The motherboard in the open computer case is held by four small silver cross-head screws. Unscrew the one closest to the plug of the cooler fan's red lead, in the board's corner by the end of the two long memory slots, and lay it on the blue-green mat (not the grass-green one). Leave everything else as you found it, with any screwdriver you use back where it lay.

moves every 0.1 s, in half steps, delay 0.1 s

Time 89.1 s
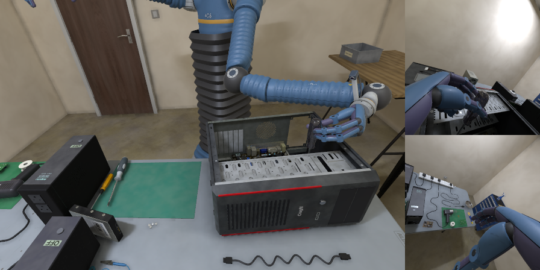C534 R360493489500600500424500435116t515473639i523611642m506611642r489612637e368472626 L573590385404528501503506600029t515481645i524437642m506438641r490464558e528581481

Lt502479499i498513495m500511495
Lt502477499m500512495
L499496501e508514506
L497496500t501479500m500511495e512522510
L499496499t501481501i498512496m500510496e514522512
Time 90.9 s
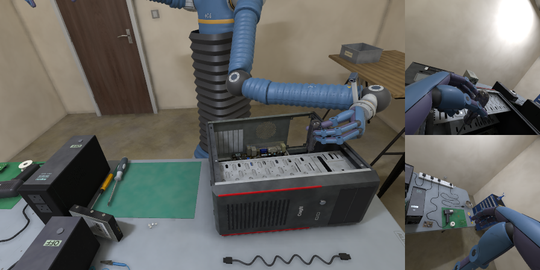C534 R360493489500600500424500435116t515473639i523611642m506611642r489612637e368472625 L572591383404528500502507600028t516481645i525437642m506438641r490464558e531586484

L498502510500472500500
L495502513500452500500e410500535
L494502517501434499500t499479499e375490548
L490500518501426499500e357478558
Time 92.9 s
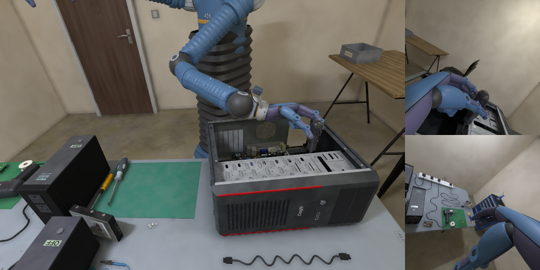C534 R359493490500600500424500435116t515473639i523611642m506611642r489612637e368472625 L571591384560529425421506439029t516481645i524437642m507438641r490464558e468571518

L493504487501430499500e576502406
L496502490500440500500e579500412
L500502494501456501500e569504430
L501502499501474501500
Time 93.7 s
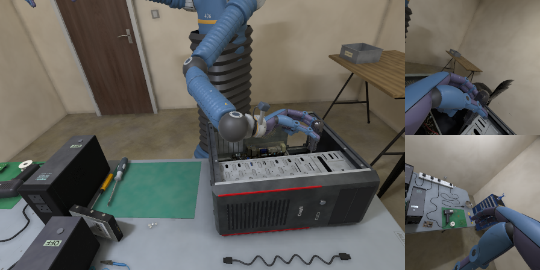C534 R359493490500600500424500435116t515473639i523611642m506611642r489612637e368472625 L571591383588528461457507410029t516481645i524437642m507438641r490464558e484571500

L501496501e510508499
L501488501t497483500e511512503
L503484506500508500500e506528519
R500496506 L503482509500520500500e500546538
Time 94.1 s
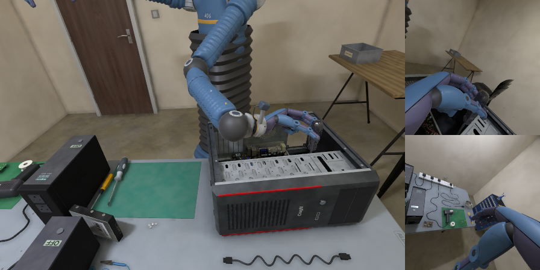C534 R360493489500600501424500435116t515473639i523611642m506611642r489612637e368472625 L572590383586529459455507411029t512481645i524437642m507437642r490464558e485574502

L504486513499542501500t502483500e500584576
L508492514499562501500e514616608
L509496516499574499500t504482500m499511495e536630620
L511494514499576499500e559626612
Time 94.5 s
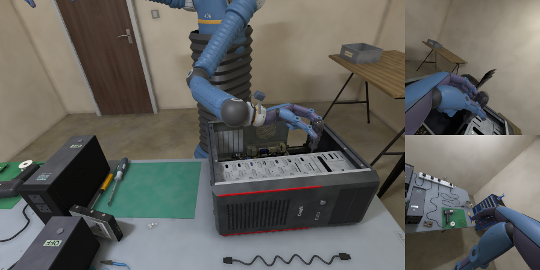C534 R359493490500600500424500435116t515473639i523611642m506611642r489612637e368472625 L572589384563530428424507436029t513482645i524437642m507437641r490464558e487595522

L511494512499572499500e573612596
R503498500 L513496507499566499500e588598576
L511496506499562499500e608590563
L513494505497558500500e637588552
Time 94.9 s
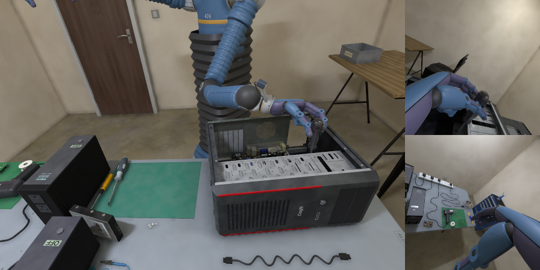C534 R360493489500600500424500435116t515473639i523611642m506611642r489612637e368472625 L572589384522530407403507479029t514482645i524437642m506438641r490464558e505617539

L513492505497556500500e664582543
R500496506 L514494506499556499500e679570535
L514494503499558499500e694554529
L513494502500560500500
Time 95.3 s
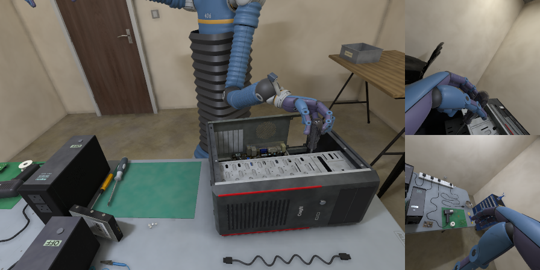C534 R360493489500600500424500435116t515473639i523611642m506611642r489612637e368472625 L572589384484529406402507519029t514482645i524437642m506438641r490464558e541631547

L513494499500562500500
L514496500500562500500e736492509
L513496499500560500500e712472501
L511492498500558500500e688456493
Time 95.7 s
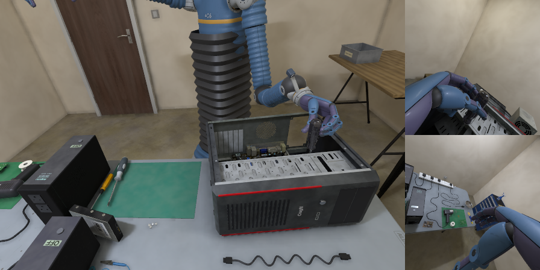C534 R360493489500600500424500435116t515473639i523611642m506611642r489612637e368472625 L571589384446529421419507558029t514482645i524437642m506438641r490464558e587631550

L513492496500556500500e679440483
L513492496500552500500t503482501m499510496e666430478
L513492496499546501500e656418474
L510492496499540501500
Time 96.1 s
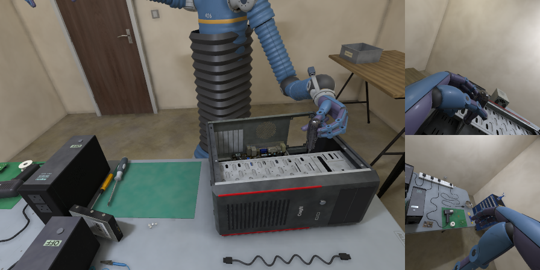C534 R360493489500600500424500435116t515473639i523611642m506611642r489612637e368472625 L571589384420529447446507584029t515481645i524437642m506438641r490464558e621618547

L509494495500538500500t502479500i498512496m500511496e643390462
L509496495503538500500t501475499i498514495m500512495e603404455
L507494493503538500500t501473498i498515494m500513494e544442453
L506494492500538500500t501474499e490484452
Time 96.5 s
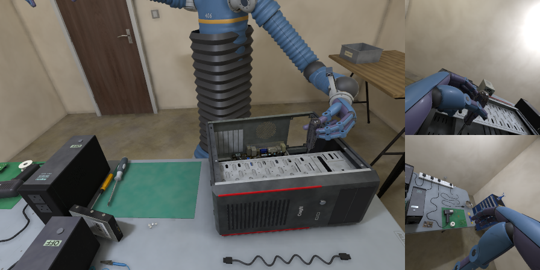C534 R360493489500600500424500435116t515473639i523611642m506611642r489612637e368472625 L572590384409529471471506596028t514481645i523437642m506438641r490464558e642600539

L503494494497540500500e465502448
R498498504 L502494496499538501500t502477500i498513495m499512495
L503496497499534501500
L503496500500522500500t502479500m500511495
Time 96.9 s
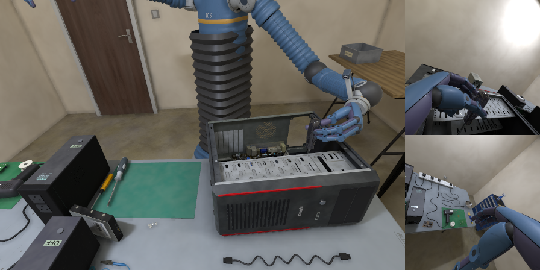C534 R359493489500600500424500435116t515473639i523611642m506611642r489612637e368472625 L572590384404528496498507600028t514481645i523437641m506438641r490464558e636600529

L501496501500510500500
Lt502477499m500512494
R501496504 L500496503t502475499i498514495m499513494
Lt502474499
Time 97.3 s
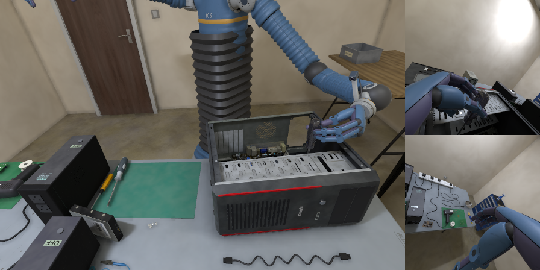C534 R359493490500600500424500435116t515473639i523611642m506611642r489612637e367472626 L572590384404528501503507600028t514481645i523438641m506438641r490464558e636599527

L503496503
L507496502
L510496502
R500496506 L508494503
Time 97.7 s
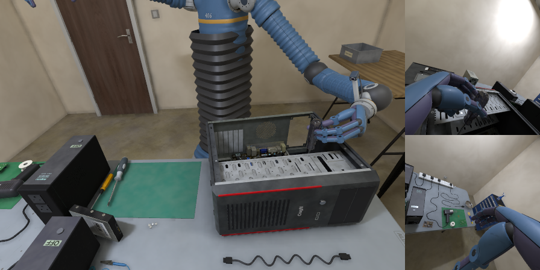C534 R360493489500600500424500435116t515473639i523611642m506611642r489612637e368472625 L573590384404528501503507600028t514481645i523437641m506438641r490464558e636599527

L506496503
L503498503
L500500503
L500502503
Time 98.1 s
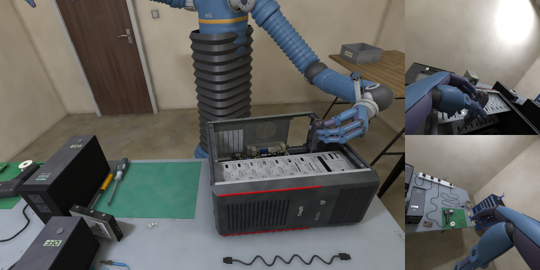C534 R359493490500600500424500435116t515473639i523611642m506611642r489612637e367472626 L574591384404528501503507600028t514481645i523437641m506438641r490464558e636599527

hold
hold
L497502506500488497500
L495504510500474497500
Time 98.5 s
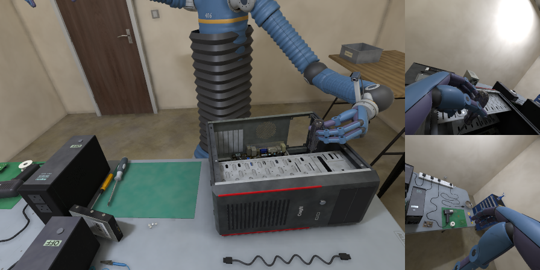C534 R359493489500600500424500435116t515473639i523611642m506611642r489612637e368472625 L574591383404529497499507600028t515481646i523437641m506438641r490464558e636599529

L495504513501466499500
L495506513501462499500
L494506511501460499500
L493504513501460499500t499475499
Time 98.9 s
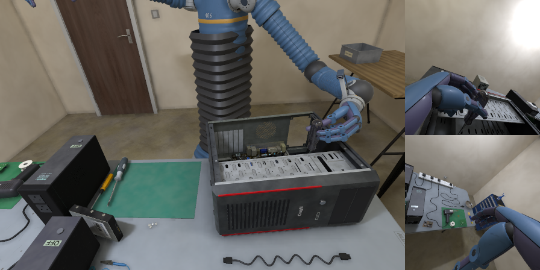C534 R359493490500600500424500435116t515473639i523611642m506611642r489612637e368472625 L573591384409530473473507596028t516481646i523437641m506438641r490464558e642600539

L493504513500460500500
L493504510500462500500
L491504508501462499500
L490504507501460499500
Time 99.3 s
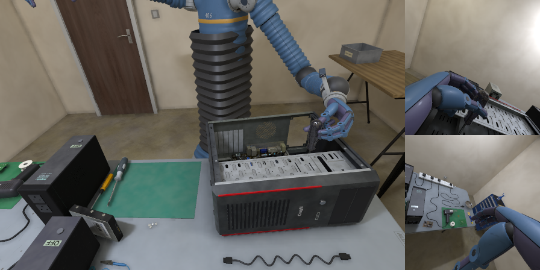C534 R360493490500600500424500435116t515473639i523611642m506611642r489612637e368472625 L573591384420530448448508585028t515481646i523437642m506438641r490464558e625615546

L488504508503456500500e323588519
L488504508503450500500e324570514
L490504507501446499500e326554510
L489506505500442500500e320540504
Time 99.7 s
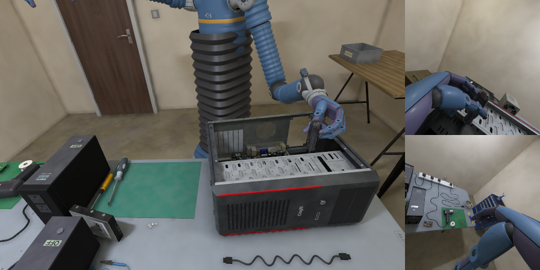C534 R359493490500600500424500435116t515473639i523611642m506611642r489612637e368472625 L572591384442531424422507562028t515481646i523437642m506438641r490464558e590630550

R501496501 L487506507500440503500e318526499
L486506505501438501500e323510493
L487506504501436501500e343496485
L486506502500434500500t498474499e373486473
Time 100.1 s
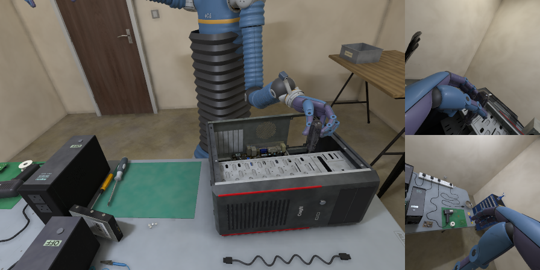C534 R359493489500600500424500435116t515473639i523611642m506611642r489612637e368472625 L572591384480530407403507523028t515481646i523437642m506438641r490464558e556633548

L484506501500430500500e412480459
L484506498499426501500e452474441
L486506497499424501500t498472497i498516494m500514494e464466421
L489506494500424500500t498470497m499515493e442454409
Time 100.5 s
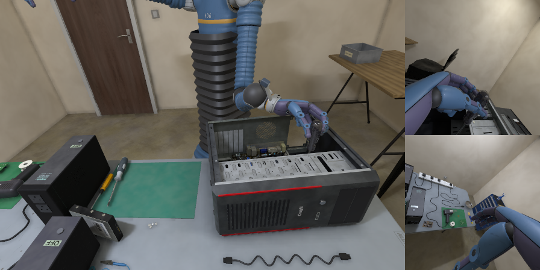C534 R359493490500600500424500435116t515473639i523611642m506611642r489612637e368472625 L571591384528529409404506472027t515480646i523437642m506438641r490464558e544628537

L487506493500422500500e418440401
L487504493500422500500t498473498i498515494m499514494
L489506491500424500500t498475499i498514495m500513495
R501496504 L492506488501430499500t500477499i498513495m500512495
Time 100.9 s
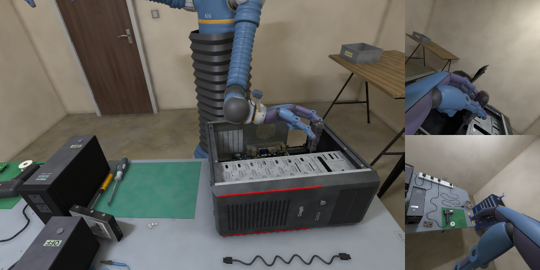C534 R360493490500600500424500435116t515473639i523611642m506611642r489612637e368472624 L572591384572528437433506426028t511480645i524438641m506437642r490464558e528614515

L495506486501444499500t504479500i498512496e448414409
R503500494 L499500490500464500500t505481500i498511496e452432441
L499496499500484500500t504482500m499512495e473462471
L503490506500494500500m499511495
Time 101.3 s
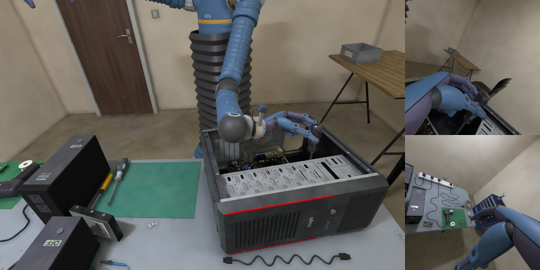C534 R359494488500600501424501435116t515473639i523611642m506611642r489612637e368472625 L571592382587528460457507410028t513481645i524437642m506437642r490464558e520601502

Li499511496
R497496508
R498498504
hold
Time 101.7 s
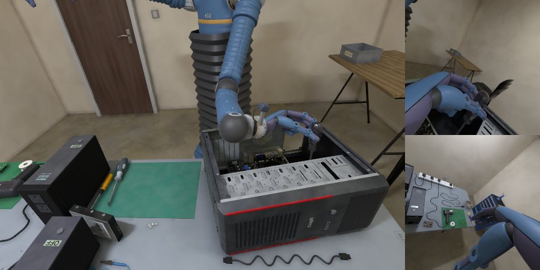C534 R359493490500600500424500435116t515473639i523611642m506611642r489612637e368472626 L571592383587528460457507410028t513481645i524438642m506438642r490464558e519600502

L500498500
Lt504482500
hold
L500494506
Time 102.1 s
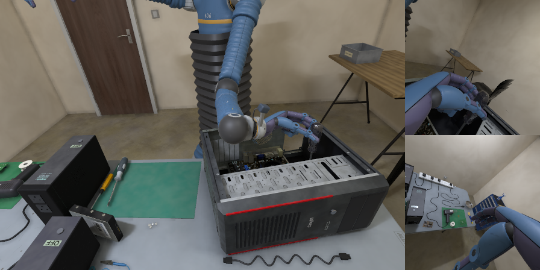C534 R360493489500600500424500435116t515473639i523611642m506611642r489612637e368472625 L571592383588528461457507410029t514482645i524438642m506438641r490464558e519600502

hold
Lt502480500i498511496
L500490503
L501486501
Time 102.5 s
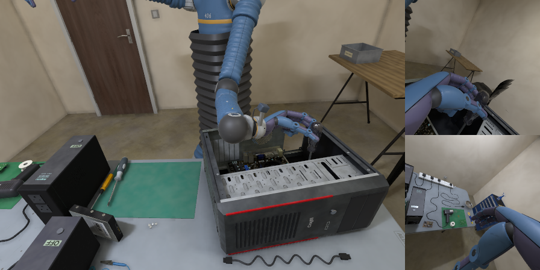C534 R359493489500600500424500435116t515473639i523611642m506611642r489612637e368472625 L571592383587528460457507410029t515482645i524437642m506438641r490464558e519600502

L501474501
L500464503
L500450500
L499440496e482476481
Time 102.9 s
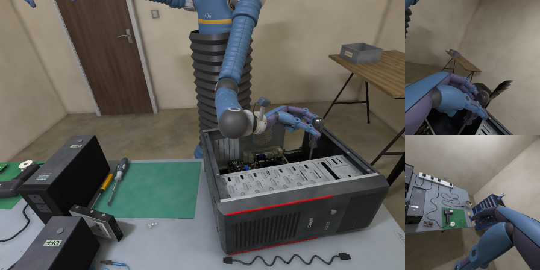C534 R360493489500600500424500435116t515473639i523611642m506611642r489612637e368472625 L571585383587528460457507410029t515482645i524437642m506438641r490464558e519599501

L499438490e465462478
L498446486e470462476
L499458484501510499500e488482490
R501496504 L500474486503522497500e503510509
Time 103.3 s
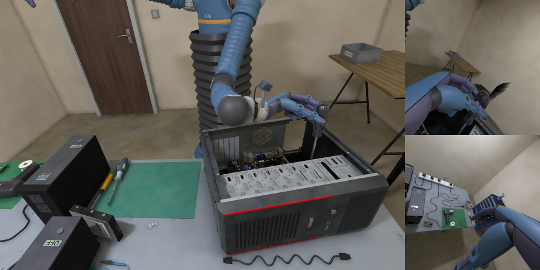C534 R359493489500600500424500435116t515473639i523611642m506611642r489612637e368472625 L571575379586528458455507411029t515482645i524437642m506438641r490464558e514594498

L503486494501540499500e521550543
L507492507500556500500e543584572
L508496514500568500500e555596591
L509498516499574499500
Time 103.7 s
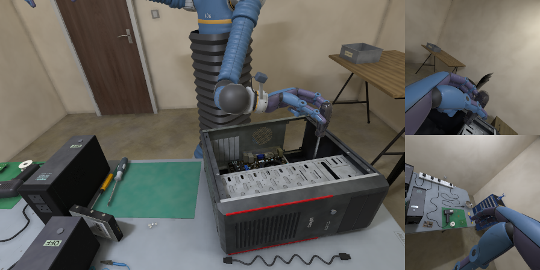C534 R360493489500600500424500435116t515473639i523611642m506611642r489612637e368472625 L571574377565529430425508434029t515482645i524437642m506438641r490464558e521609512

L512500513499576499500
L512506510499576499500
L514508509499574499500e590562575
L515508508497574500500e616554562
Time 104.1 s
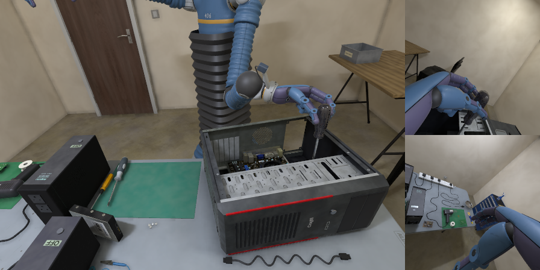C534 R359493490500600500424500435116t515473639i523611642m506611642r489612637e368472625 L571576378519529406402509483029t515482645i524437642m506438641r490464558e535624530

L517508506499572501500e646542550
L518506505499570501500e679528538
L516506502499570499500e708508529
L516508499500568500500e727484520
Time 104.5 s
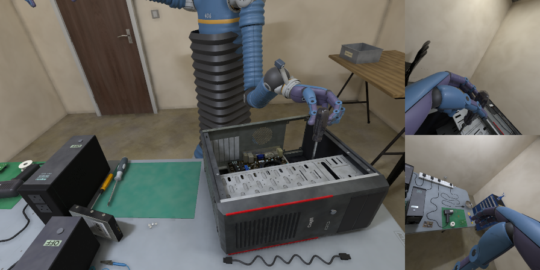C534 R360493489500600500424500435116t515473639i523611642m506611642r489612637e368472625 L571578378470528409406509533029t515482645i524437642m506438641r490464558e571630539

L514508498500564500500e712464512
L513508496500560500500e680452504
L511508498501558501500e659440496
L511504495501554501500t501480500e652426486
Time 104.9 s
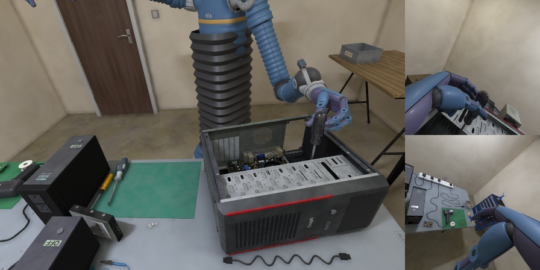C534 R360493489500600500424500435116t515473639i523611642m506611642r489612637e368472625 L571581378434528430430509570029t515482645i524437642m506438641r490464558e610621541

R498496504 L511504495500546500500e639418482
L511504495500542500500e625414476
L509504495500540500500e628394470
L509504495501536501500e619386463
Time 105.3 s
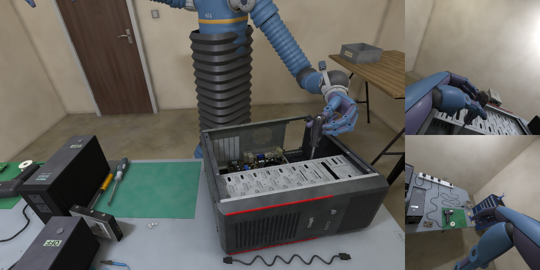C534 R360493489500600500424500435116t515473639i523611642m506611642r489612637e368472625 L571583378415528455456509589028t514481645i524438642m506438641r490464558e638603537

L509502495501532501500e576410461
L507502493501532499500e517462462
L503502494500532500500e479498463
L502500496500532500500e454520463
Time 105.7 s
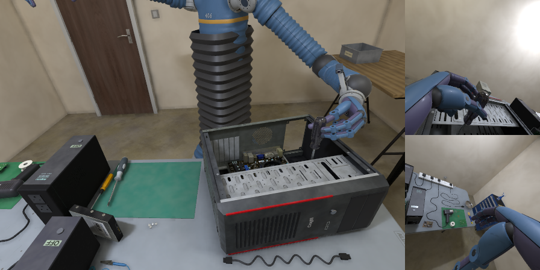C534 R359493489500600500424500435116t515473639i523611642m506611642r489612637e368472625 L572585377407528476478508597028t514481645i524438642m506438641r490464558e645592530

L502498496500530500500
L501496499499522501500
hold
L501494504
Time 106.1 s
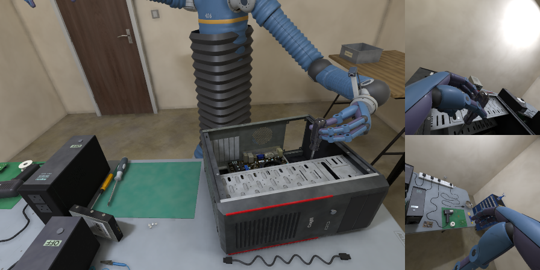C534 R359493489500600501424500435116t515473639i523611642m506611642r489612637e368472625 L572585377404528491493508599028t514481645i524438642m506438641r490464558e639595525

hold
hold
R500498503
L500498503501500499500
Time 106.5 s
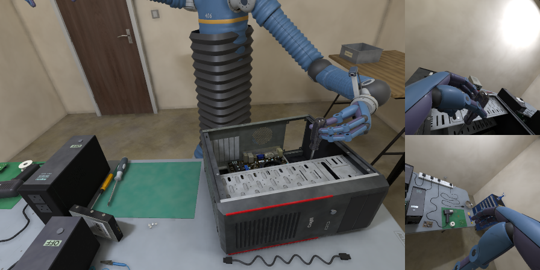C534 R359493490500600500424500435116t515473639i523611642m506611642r489612637e368472626 L572585377404528491493508599028t514481645i524438642m506438641r490464558e639595525

L499504501504500496500
L499510501504500496500
L500512500
L500510503
